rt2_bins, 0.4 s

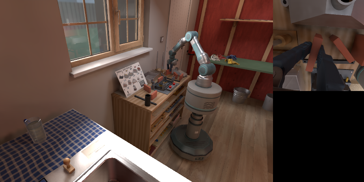R 573 208 86, 1 0 -100, -82 -57 -1, 21. Base. Camera -1338 847 822, 87 -7 -48, -8 -100 1

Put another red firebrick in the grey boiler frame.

0 128 128 137 128 128 128 255 128 128 128
